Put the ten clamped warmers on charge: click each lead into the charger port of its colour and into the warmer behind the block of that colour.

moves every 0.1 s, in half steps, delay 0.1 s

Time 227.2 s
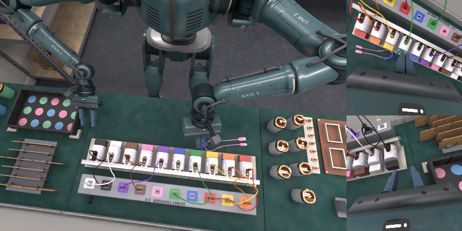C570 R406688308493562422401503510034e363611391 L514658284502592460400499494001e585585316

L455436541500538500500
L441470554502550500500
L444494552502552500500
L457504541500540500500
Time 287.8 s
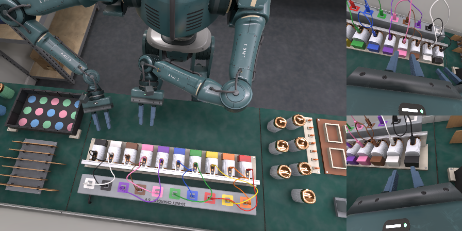C570 R421694306517553417402502481033e364617385 L468669304490562422401498511030e539625311

done
